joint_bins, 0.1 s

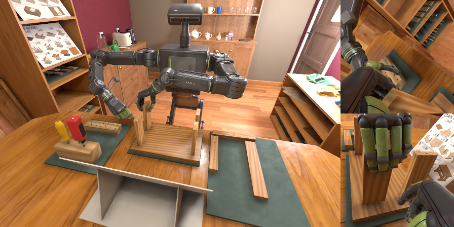R joints 100 75 -113 108 134 -49 -36, 390 -232 884, -27 33 -90, 61 79 11, 46, tips 15 5 121, 15 88 123, 6 43 74, -10 40 66, -22 39 59. L joints 89 14 -84 103 90 -55 -14, 373 -134 939, 14 -8 -99, 17 98 -5, 19, tips 17 -30 124, 21 -64 126, 5 -62 126, -13 -60 120, -28 -60 109. Torso joints 348. Base. Camera 1055 164 1397, -81 -20 -56, -24 97 0

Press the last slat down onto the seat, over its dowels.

130 129 129 129 128 126 131 121 128 128 128 128 128 128 128 128 128 128 128 128 128 128 128 128 128 128 128 128 128 128 156 127 135 128 128 121 128 128 123 128 128 119 128 127 120 128 128 128 128 128
